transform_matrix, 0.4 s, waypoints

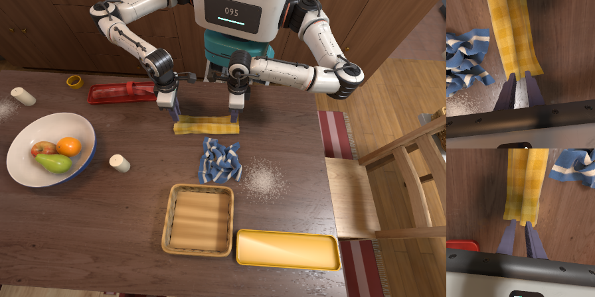R 466 -107 69, 0 0 -100, 96 29 0, 21. L 391 107 68, 0 0 -100, -96 -29 0, 21. Base. Camera 845 215 754, -41 -13 -90, -34 94 2
right matrix: -0.290 0.957 0.005 0.466 0.957 0.290 0.000 -0.107 -0.001 0.005 -1.000 0.069; gripper: 0.021
left matrix: 0.291 -0.957 0.002 0.391 -0.957 -0.291 -0.001 0.107 0.002 -0.002 -1.000 0.068; gripper: 0.021
base: 0.000 0.000 0.000

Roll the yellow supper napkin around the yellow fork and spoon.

right matrix: -0.290 0.957 0.001 0.441 0.957 0.290 0.000 -0.091 0.000 0.001 -1.000 0.072
left matrix: 0.291 -0.957 0.002 0.384 -0.957 -0.291 -0.004 0.077 0.005 -0.001 -1.000 0.072
